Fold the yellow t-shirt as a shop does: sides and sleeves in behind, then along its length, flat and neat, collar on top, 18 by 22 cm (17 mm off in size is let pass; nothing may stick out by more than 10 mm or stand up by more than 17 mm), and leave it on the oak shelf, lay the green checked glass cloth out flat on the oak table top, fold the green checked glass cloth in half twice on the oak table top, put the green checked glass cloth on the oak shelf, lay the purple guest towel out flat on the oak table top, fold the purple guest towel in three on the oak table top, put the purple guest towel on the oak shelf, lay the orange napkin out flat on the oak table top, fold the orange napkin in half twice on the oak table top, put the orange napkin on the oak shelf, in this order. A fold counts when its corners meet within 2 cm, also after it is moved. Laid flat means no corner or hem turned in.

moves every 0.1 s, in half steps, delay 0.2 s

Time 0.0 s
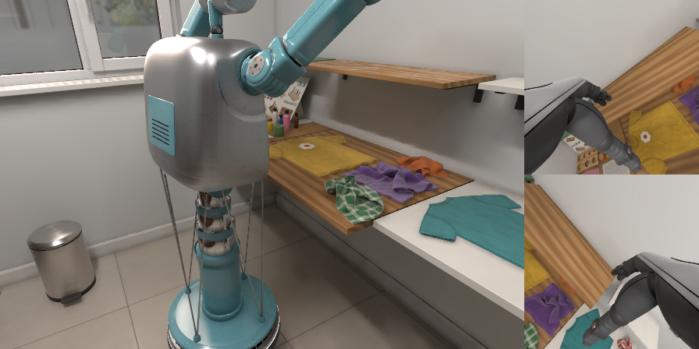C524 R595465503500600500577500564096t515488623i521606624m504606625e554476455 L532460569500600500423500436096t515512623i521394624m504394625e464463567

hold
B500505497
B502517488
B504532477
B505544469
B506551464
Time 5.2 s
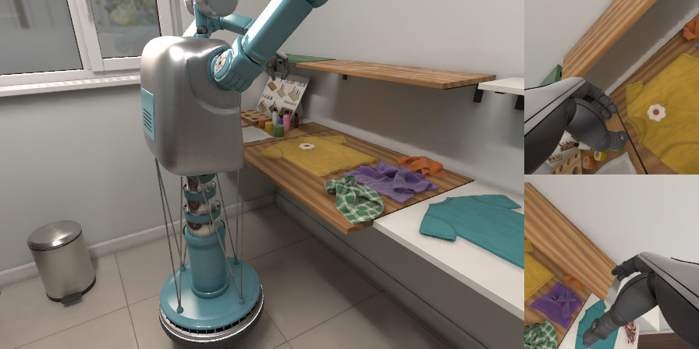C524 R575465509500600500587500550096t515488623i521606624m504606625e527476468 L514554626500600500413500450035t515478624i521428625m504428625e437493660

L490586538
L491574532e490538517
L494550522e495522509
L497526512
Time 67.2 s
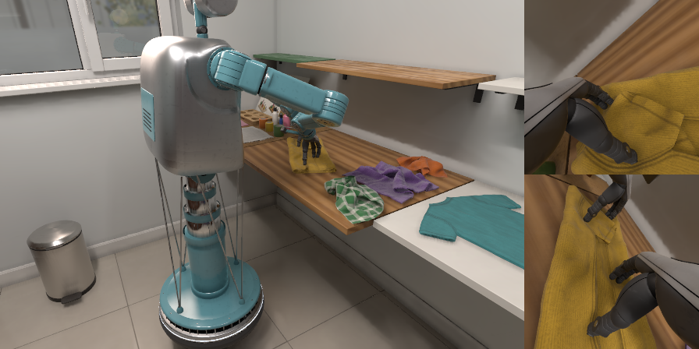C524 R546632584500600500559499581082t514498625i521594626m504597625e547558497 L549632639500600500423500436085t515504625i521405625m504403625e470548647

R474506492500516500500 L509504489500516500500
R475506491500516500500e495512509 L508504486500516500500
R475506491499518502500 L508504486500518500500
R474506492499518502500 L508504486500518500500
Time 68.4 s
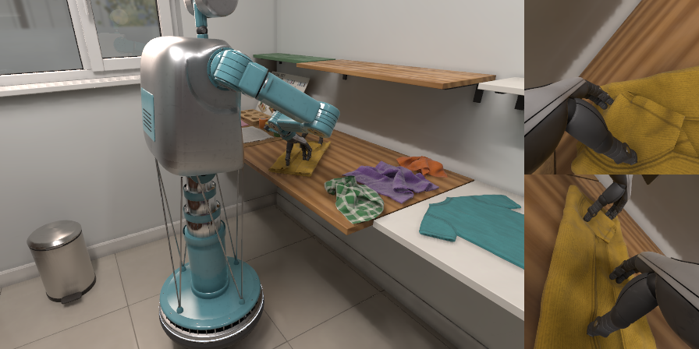C524 R531632580500600500584500554082t514498625i521594626m504597625e542567501 L554632630500600500405500469085t514505625i521405625m504403625e472547646

R478506494499516502500 L506504481500518500500
R478506494500516500500 L506504481500516500500
R477504496500518500500 L507504479500516500500
R479504497499518502500e485512522 L506504478500518500500
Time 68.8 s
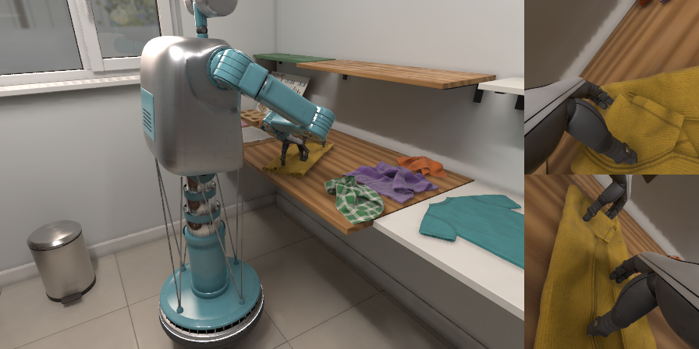C524 R527632579500600500590500543082t514498625i521594626m504598625e539570504 L556632626500600500402500481085t514505625i521405625m504403625e474545644

R479504497497518501500 L506504478500518500500
R479504497498518499500 L506504478500518500500
R478504499500516500500 L504504477500518500500
R480506498500516500500 L504504477500516500500e501508494
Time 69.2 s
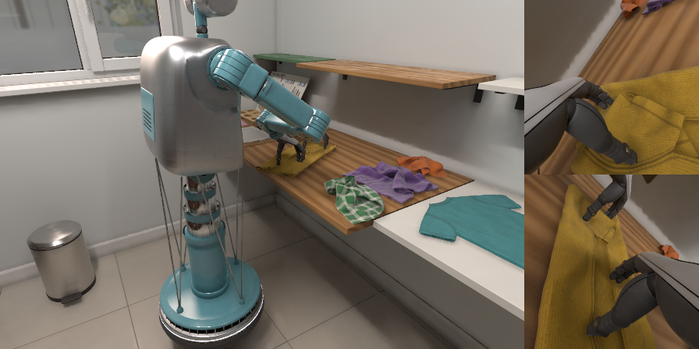C524 R522632579500600500595500531082t514498625i521594626m504597625e536573508 L557632622500600500400500493085t514505625i521405625m504403625e475545642

R480506498500518500500 L504504477498516499500e500512496
R479504500499518502500 L504504477498518499500e500512496
R479504500499518502500 L502504476500518500500e501510494
R481504501500518500500 L502504476500516500500e502510492
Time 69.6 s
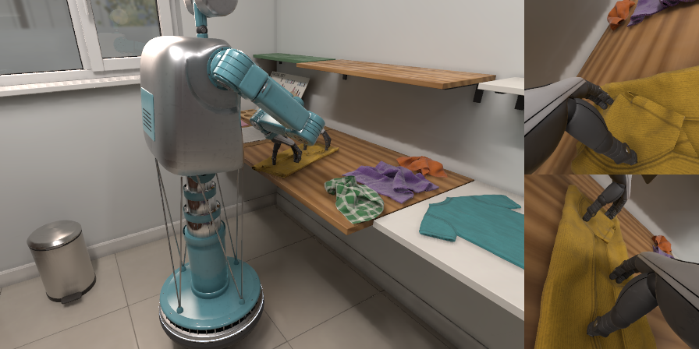C524 R518632579500600500598500519082t514498625i521594626m504597625e532576511 L558632617500600500400500506085t514505624i521405625m504403625e476546641

R479506500500518500500 L502504476500516500500e502508492
R480506502500516500500 L501504475500518500500
R480504502500516500500 L501504475500518500500
R482504503499516502500 L501504478498516499500
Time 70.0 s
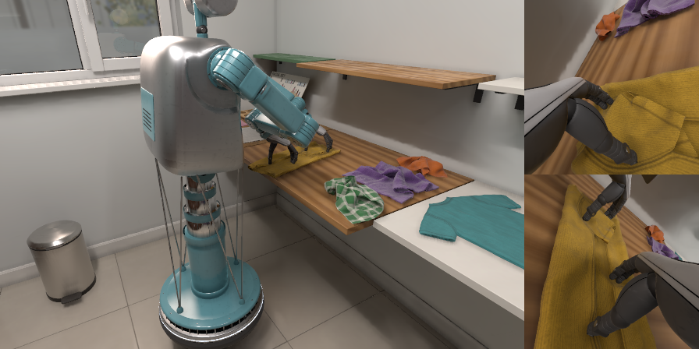C524 R514632579500600500600500507082t514498625i521594626m504598625e528579515 L559632612500600501402500518085t514505624i521405625m504403625e477547639

R485504503499514502500 L499504481498514499500
R490506501500510500500e494500515 L498504487500510500500
R494506499500506500500e502492513 L498504492
Re502494508 L500504496499502502500
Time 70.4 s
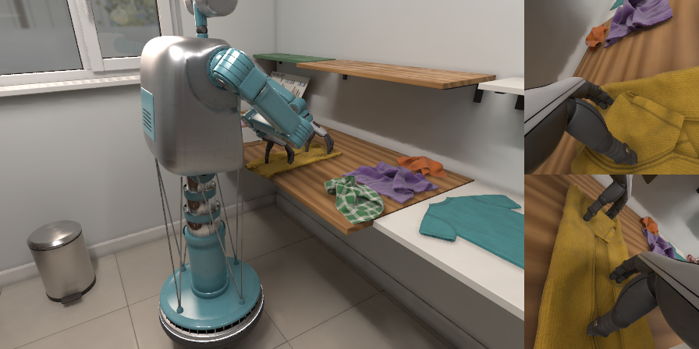C524 R511632580500600500600500496082t514498625i521594626m504598625e524582518 L559632608501600500404500529086t514505624i521405625m504403625e477548638

hold
hold
hold
hold
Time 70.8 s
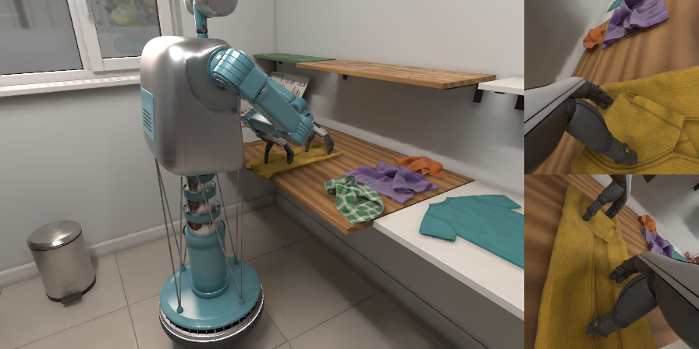C524 R511632580500600500600500495082t514498625i521594626m504598625e525580520 L559632607500600500405500530086t514505624i521405625m504403625e478548638

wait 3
R498504499
R498502499 L498500499
R498498499e508488507 L498496499
R499488502e520470518 L500488500
R499480502e527456525 L500478500
R501472498e528454523 L500472500
R501470498e523458520 L500470500t500502500i500496500m500497500
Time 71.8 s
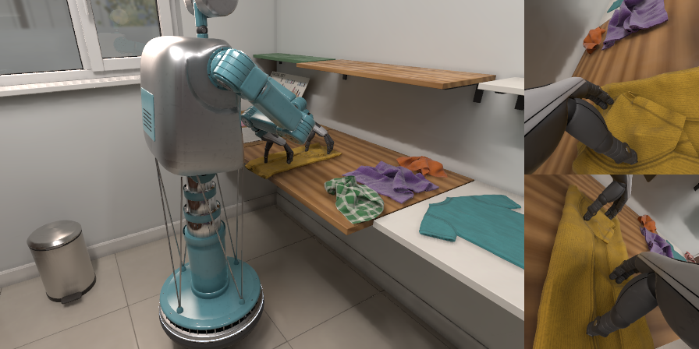C524 R510631580500600500600500495082t515498625i521594626m504596625e526578522 L559631607500600500405500530085t515504625i521405625m504403625e478547638

R500480500t500496500i500506500m500503500e514474512 L500480500
R500492500 Lm500498500
Rm500503500
hold
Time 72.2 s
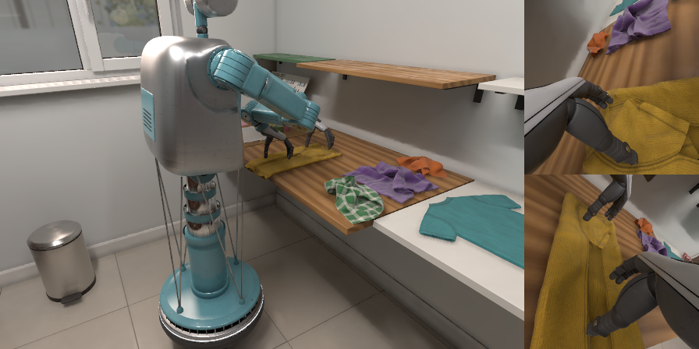C524 R511626580500600500600500495084t515497625i521595626m504596625e531569526 L559625607500600500405500530089t515506625i521402625m504401625e477543640

R503500499t500501500i500498500m500497500 L500498500t500499500i500503500m500503500
R510490499500496500500t500506500i500492500m500491500 L499488506500498500500t500493500i500508500m500508500
R519478499500490500500t500510500i500489500m500488500 L497478512500494500500t500490500i500512500m500512500
R536476498500482500500t500509499i500490499m500488500 L495478520500488500500t500490500i500511500m500512500
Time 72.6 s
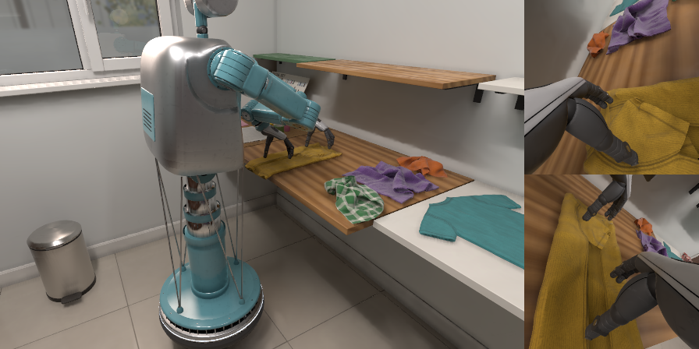C524 R511625579500600500600500495087t515495625i521598626m504597625e531569526 L558625607500600500405500530087t515505625i521403626m504402625e477543640

R551480495500476500500t500508499i500490499m500488500 L493482528500486500500t500491500i500511500m500512500
R562484492500470500500t500509500i500489500m500488500 L493484533500484500500t500491500i500511500m500512500
R565484491500468500500t500511500i500487500m500488500 L493484535500482500500t500491500i500511500m500512500
R565484491500468500500t500511500i500488500m500488500e541452445 L493484535500480500500t500492500i500512500m500512500e487482518
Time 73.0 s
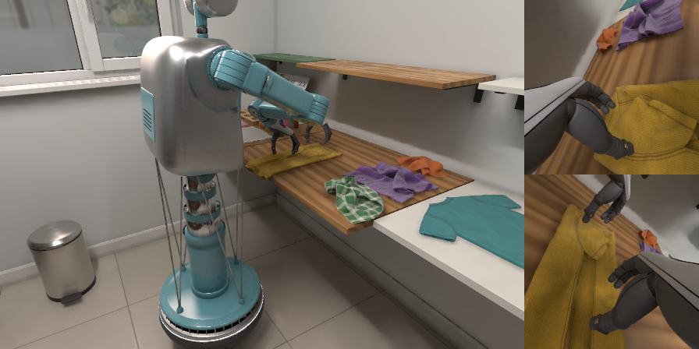C524 R520620579500600500600500510061t515507624i521584625m504582625e538564521 L557620612500600500402500522060t515493625i521417626m504418625e475540644

R565484491500468500500t500510500i500493500m500495500e536452445 L492484537500482500500t500491500i500505500m500505500
R567484492500468500500t500510500i500495500m500496500e529458441 L491486536500482500500t500491500i500505500m500505500
R566484494500470500500t500502500i500498500e525460441 L492486537500482500500t500498500i500502500m500501500
R566484494500470500500t501513497i500489498m500493498e518462444 L493484535500482500500t501492498i500509498m500505499
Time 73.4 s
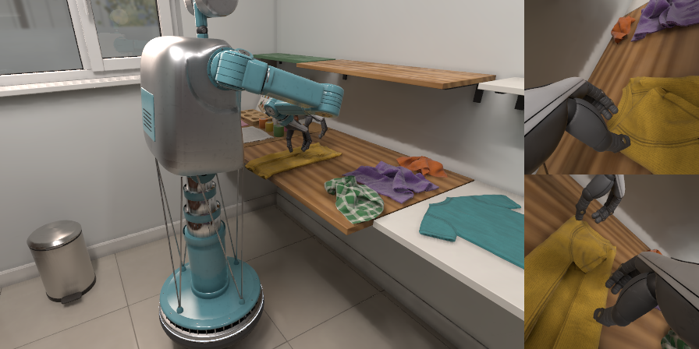C524 R534617577500600500594500533037t515519625i521571625m504570625e546554509 L556617620500600500400500508038t515483625i521429626m504429626e472536648

R565488496500470500500t500503500i500498500m500499500e514464451 L494486534500482500500t500497500i500501500m500501500
R562492505502474501500t501510498i500495499m500497499 L498492527500484500500t500494499i500503500m500502500
R560498516502480501500t500497501i500504501m500503501 L502500520500488500500t501486497i500506499m500504499
R558502528500484500500 L510504515500490500500t500498500i501500500m500500499
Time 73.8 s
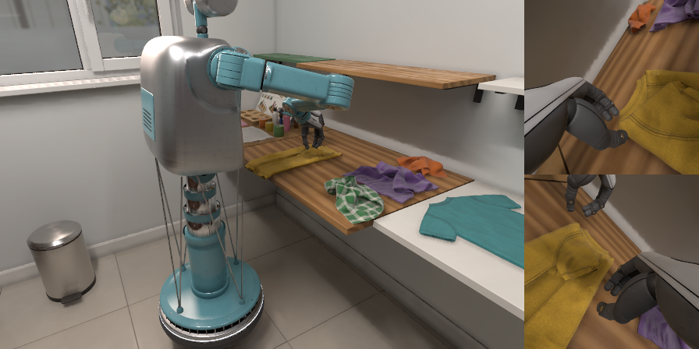C524 R548614576500600499585500553023t515527624i521565625m504566625e551546497 L554614627500600500400500494028t515476624i521434625m504433625e469534651

R554508535500488500500 L514508508502492501500t500502500i500496500m500498500
R552510539501490498500 L516512504502494501500t499506502i500494501
R553510540501490498500e498496531 L516512504500494500500t500503501
R552510542500490500500e498494536 L516510504500494500500
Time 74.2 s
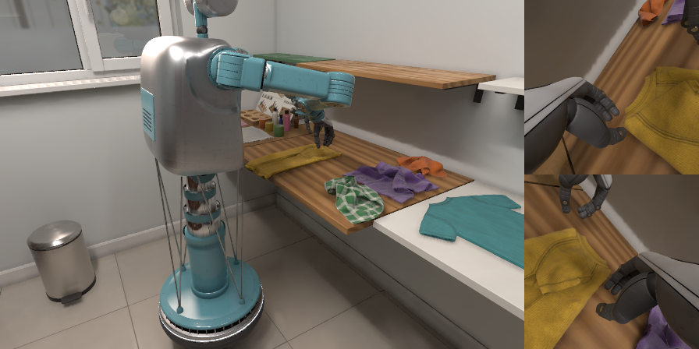C524 R560615582500600499578501563027t515526624i521568625m504568625e551544497 L557615630500600500401500487024t515473624i521433625m504433625e470535650

R553510540500490500500e495500536 L515510506500494500500
R553510540500490500500e492504539 L517510507500494500500
R553510540503492499500e490504542 L516510504500492500500
R548510537503492499500 L514510503
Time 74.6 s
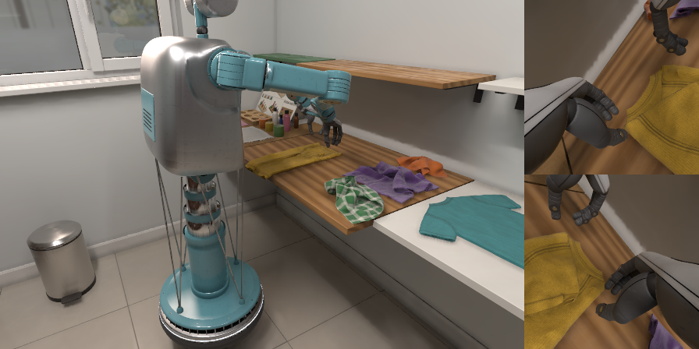C524 R571617591500600499573501568028t515525624i521568625m504568625e551543504 L560617631500600500401500483027t515474625i521432625m504432625e473538647

R540508530501492498500 L514508503500496500500
R529504521 L510506503500496500500
R516502512500498500500
R507502504 L502500501
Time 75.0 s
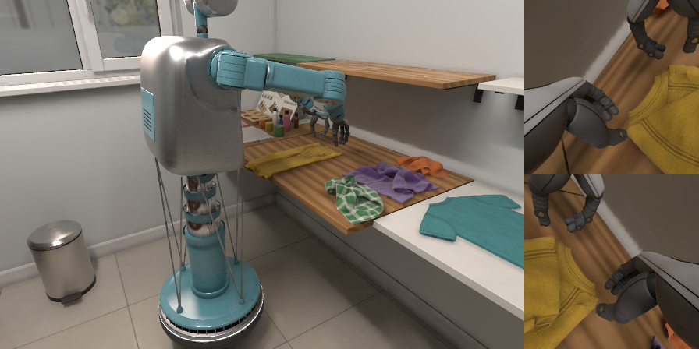C524 R581619598500600500569500573028t515525624i521568625m504568625e548545513 L563619632500600500402500479027t515474625i521432625m504432625e475540644

hold
hold
hold
R499504502t500499500i500501500m500501500 L502504501t500501500i500499500m500499500
R501508503 L503508502
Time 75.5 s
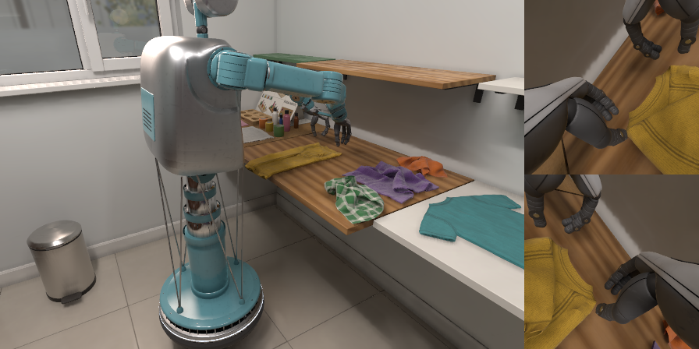C524 R582619599500600500568500573028t515525624i521568625m504568625e547545516 L563619632500600500402500478027t515474625i521432625m504432625e475540643

R501514505 L506514501
R504520509497500501500 L508520502499498502500
R505526512496500502500 L511528502498500503500
R505530512498500503500 L512530503498500503500
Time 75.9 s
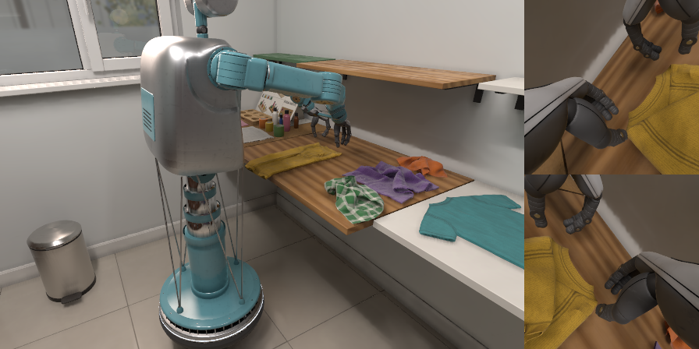C524 R582621600500600500568500573029t515525624i521569625m504569625e547546517 L564621633500600500402500478029t515475625i521431625m504431625e476542642

R502530508 L511530502
R501526505499500502500 L506526501501500503500
R501522503 L502522501
R502520501 L502520501
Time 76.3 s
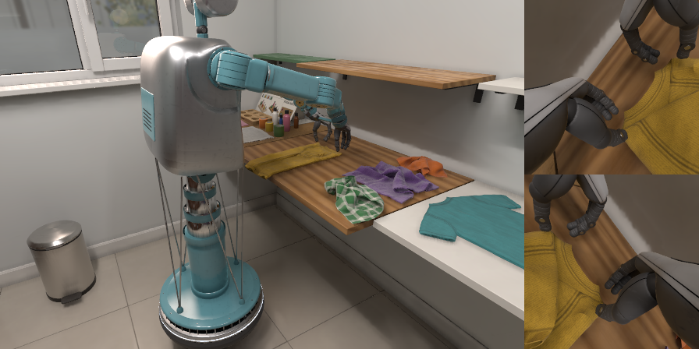C524 R583627602498600498568503573029t515525624i521569625m504569625e543550522 L566627633497600499403497478029t515475625i521431625m504431625e478547637

R499518502 L502518501
R500516500 L500516500
R502510501 L500510500
R500506500 L501506498
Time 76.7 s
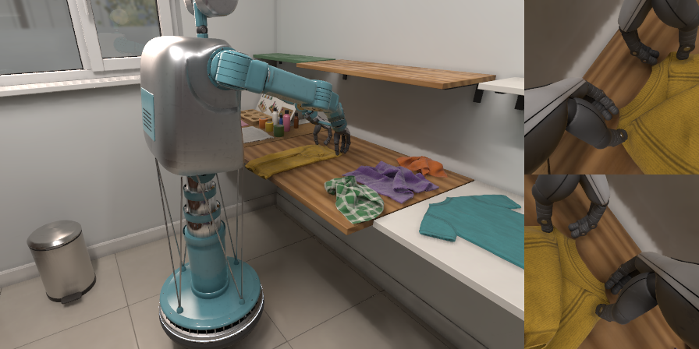C524 R583632602497600497568504573029t515525624i521569625m504569625e541554525 L567631633496600499403496478029t515475625i521431625m504431625e479551633

R500506500 Lt500501500
hold
hold
Ri500501500
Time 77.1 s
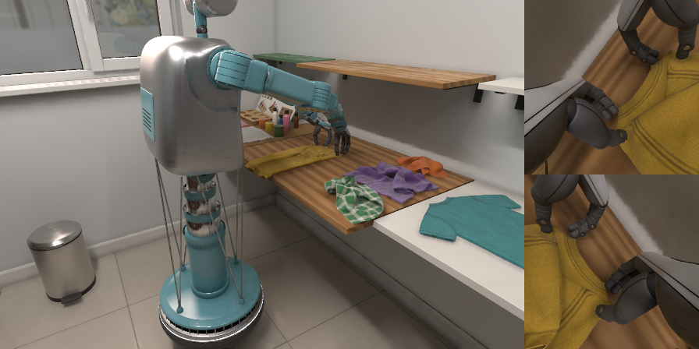C524 R583632602497600498568504573030t515524624i521569625m504569625e540554525 L567632633496600499402496478029t515475624i521431625m504431625e480552632

Rt500501500 Lt501501500
hold
Rt500503500i500498500m500497500 Lt501497500i500503500m500502500
R498506496t500505500i500496500m500495500 L496504500t501495500i500505500m500505500
R496506495i500496500m500495500 L494504499i500505500
R495506493t500505500i500496500m500495500 L494504499t501495500i500505500m500505500
R495506493t501505500i500495500m500495500 L492504498t500496500i500505500m500505500
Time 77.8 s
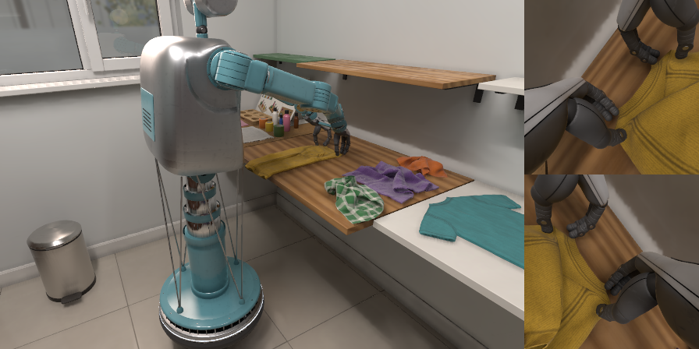C524 R583632602497600498568504573025t515526624i521567625m504566625e540554525 L566632633496600499403496478023t515473624i521434625m504434625e479552633

R495506493t501504500m500495500 L491504499t501496500i500505500m500505500
R495506493t500504500i500495500m500494500 L491504499t501496500i500506500m500505500
R495506493t500504500i500495500m500494500 L491504499t501497500i500506500m500505500
R495506493i500495500m500494499 L491504499t500497500i500506499m500505500
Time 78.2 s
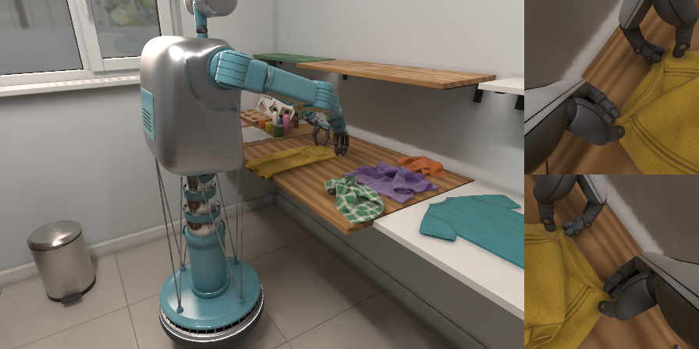C524 R582632601497600498568504573014t515531624i521562625m504560626e542554523 L565632633496600499402496478012t515468624i521440626m504440625e478551635

Rt500504500i500494500m500494499 Lt500497500i500507499m500505500e500492504
Ri500494500m500494500 Lt500497501i500506500m500505500
R499506497t500504500i500494500m500495500 L498504499500500500500t500497501i500506500m500505500
Rt500504500i500493499m500495500 Lt500496500i500507498m500506500
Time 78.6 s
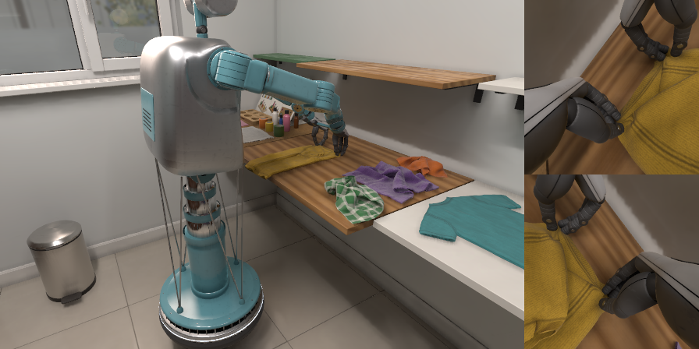C524 R581632600497600498568504573004t515535624i521556626m504554625e542553521 L564632632497600499402496478003t515464624i521445626m504446626e478550637

Rt500505500i500492498m500495499 L499506502t500493500i500507498m500506500
Rt500502499i500494498m500498499 Lt500492499
Rt501516494i499488495m500494496 Lt500490497i499507498m500504498
R501508498t503530487i497480491m501489494 Lt502475490i497517493m501509495
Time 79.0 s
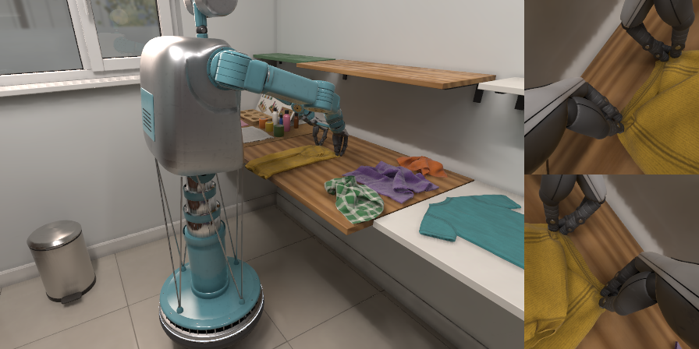C524 R581632600497600498568504573000t515537625i521551626m504550626e543553521 L564632632497600499402497478000t515462626i522449626m504451626e478549637

Rt505539479i496473485m501486492 Lt505463480i496525487m501513492
Ri496474486 Lt506463478i496526485m501512492
Ri496474486 Lt506466480i495524486
hold
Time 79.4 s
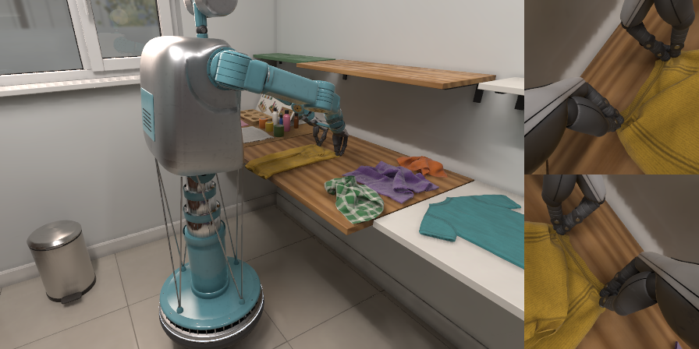C524 R581632600497600498568504573000t516538624i522549625m505548625e543553521 L564632632497600499402497478000t514454623i522453624m505455625e478549637

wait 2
R499504497499500497500 L497500501
R499500497 L496496500501500498500
R498490496502500497500e511486488 L494488499502500497500
R494480494505500496500e516480479 L493478496501500494500
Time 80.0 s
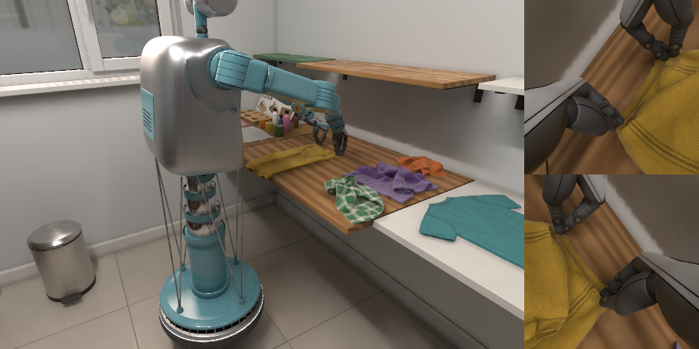C524 R581632600498600498568503573000t515538624i521550625m505548625e543553521 L563632632497600499402497478000t513453623i522454624m504455624e478549637

R491470492507500495500 L489468496501500491500
R489466491508500493500 L484466491502500489500i496522487
R485468489507500492500 L483466490502500489500
R484468488509500492500 L481468489502500489500
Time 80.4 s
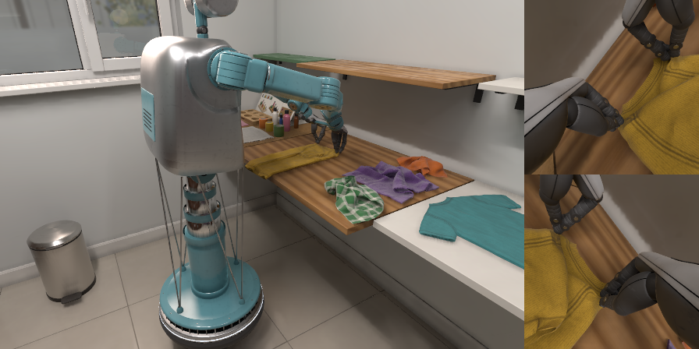C524 R579627599501600502568498573000t515538624i521550625m505548625e546550517 L561627631502600501402502478000t513453623i522454624m504455624e475545642

R479468488509500492500 L478470490503500488500t502505502i500496501m500495501
R477470487509500492500 L477470487503500488500e475490527
R477472487509500492500 L476472486503500488500t502495499i499503499m500499500e474492525
R478472485509500492500 L475472488503500488500t503483492i497514493m500504497e474496525
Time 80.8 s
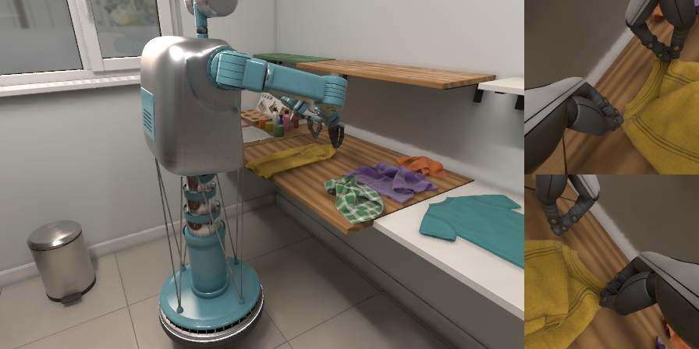C524 R576620597508599508568489573000t515538624i521550625m505548625e549548508 L557620629511599502403511478000t514454623i522450625m504453624e470542649

R477470484509500492500 L475474488503500488500t502489494i498511495m500503498
R476472486509500492500 L477472487503500488500t502498498i500506498m499500500
R476474486509500492500 L476474486504500489500t502499499i502505499m500499501
R472478484508500493500 L474476485504500489500t501503500i501502499m499498501
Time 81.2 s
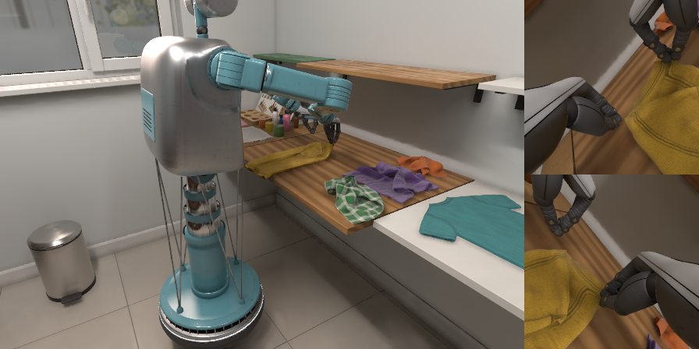C524 R571614594514598515567479571000t515538624i521550625m505548625e550548500 L553614626521598504405521478000t513452622i520448626m504451624e464541655

R473478482507500492500e501498475 L472476484502500489500i500501500
R472478484507500492500e501496478 L470478485502500489500t500503500m499498501
R471478483508500493500 L471480483502500489500t500501500i500499500
R472482481508500493500 L471482483503500490500t500501500
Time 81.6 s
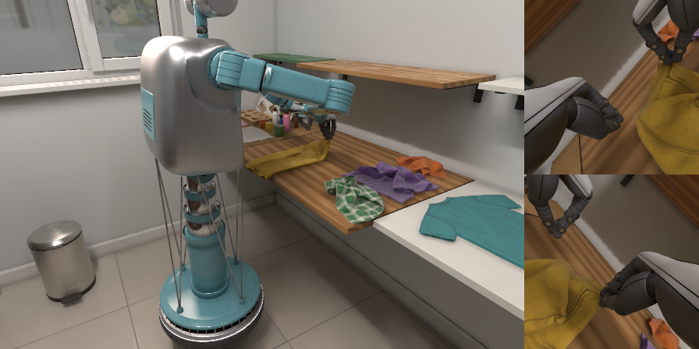C524 R565608591520596521565470570000t515538624i521550625m505548625e550549494 L547608623529595506407530479000t513455622i522450626m503451625e458542658

R472480484507498492500 L472480484503500490500i501499500
R472480484507500492500 L472480484502500489500
R474482485507500492500 L473482487501500491500e486498508
R479484488506500494500 L476486489501500494500
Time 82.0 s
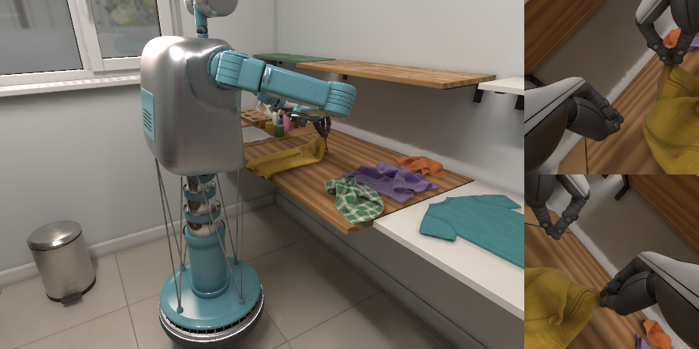C524 R559604587525593527563463568000t515538624i521550625m505548625e550550489 L541603620537593508410538479000t512457622i522452625m502449626e454544661

R486490492504500498500 L486490492502500497500m501500500
R491494495503500499500 L493496496502500497500
L497498498m501501499
hold
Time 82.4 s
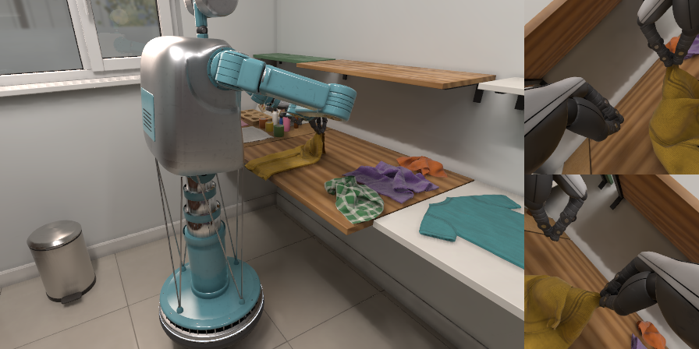C524 R555601585529591531562458566000t515538624i521550625m505548625e549551486 L537601618541591509411542480000t512457622i522452625m503449626e451544662

hold
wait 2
R502502501 L503500502499500502500t501502500i501495502m500499500
R505504503497500501500 L504502505t501511501i502485504m500491501
R512508507496500502500 L510502510500500504500t500521501i501477503m500484501
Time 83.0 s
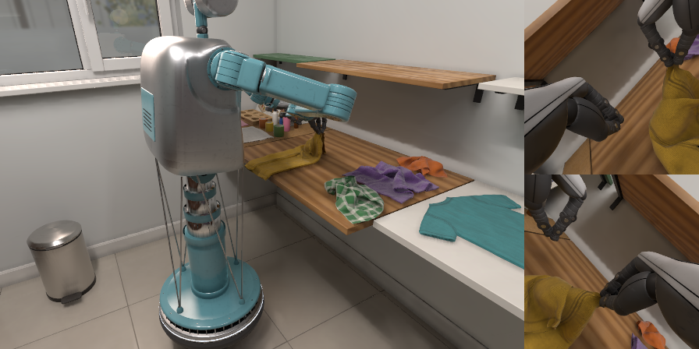C524 R555601585529591531562458566000t515538624i521550625m505548625e549551486 L537600618541591510412542480000t512457622i522452625m503449625e451544662

R517510510495500504500 L513504517499500506500t500522501i501482500m500484500
R520514514494500506500e504490516 L518502522498500508500t501514500i499487498m500486499
R523518516494500506500e505488519 L520502525498500508500
R526518515494500506500 L523502525498500508500t501501500i498496499m501496500
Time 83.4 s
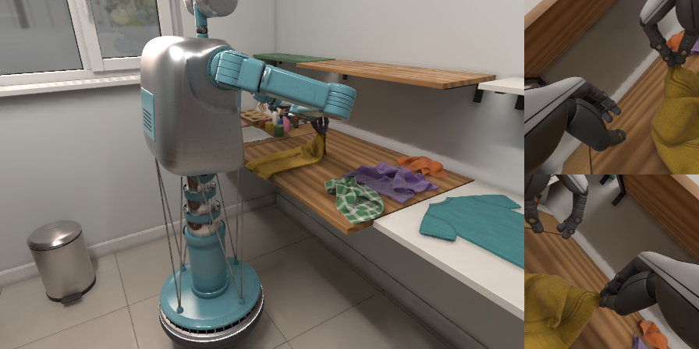C524 R558603586527592528563461567000t515538624i521550625m505548625e550551487 L539601620538592509410539480029t513478623i524432627m503433626e452543662

R526516515494500506500 L521504524498500508500
R526516515493500508500 L521502524497500510500t501499501
R526518515492500507500 L520504525498500511500
R526518515493500505500 L520504525499500509500e515480495
